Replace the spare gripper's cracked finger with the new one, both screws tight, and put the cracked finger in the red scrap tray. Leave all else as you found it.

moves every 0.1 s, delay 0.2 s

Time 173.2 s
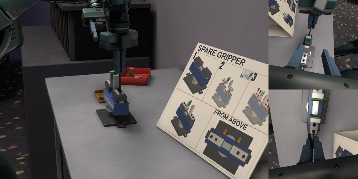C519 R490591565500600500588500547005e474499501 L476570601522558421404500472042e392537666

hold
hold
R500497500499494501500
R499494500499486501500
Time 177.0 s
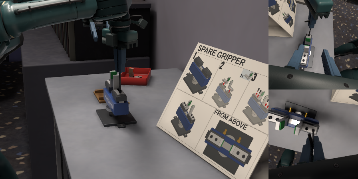C519 R490589566500600500573500431005e487525491 L476570601522558421404500472042e392537666

hold
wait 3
R499501501
hold
hold
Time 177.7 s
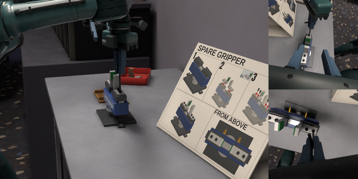C519 R490591566500600500573500431005e487526491 L476570601522558421404500472042e392537666

R500501500500499500500
hold
R500501500500504500500
R500501500500525500500e499495500
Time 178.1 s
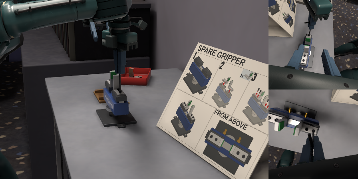C519 R490591566500600500573500431005e487526491 L476570601522558421404500472042e392537666

R500501499500547500500
R500501499501556500500
R500501499501557500500e498492500
R500501498500558501500
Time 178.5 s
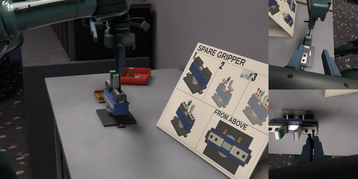C519 R490591566500600500543500410005e486524491 L476570601522558421404500472042e392537666

R500501498500558501500
R499501498500558500500
R499501498500558500500
R499501499500558500500e497490503
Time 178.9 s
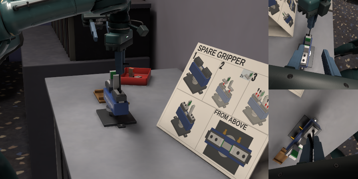C519 R490591565500600501457500410005e486521491 L476570601522558421404500472042e392537666

R499501499499558500500
R499501499499558501500
R499501499500558501500e496489504
R498501499500558500500
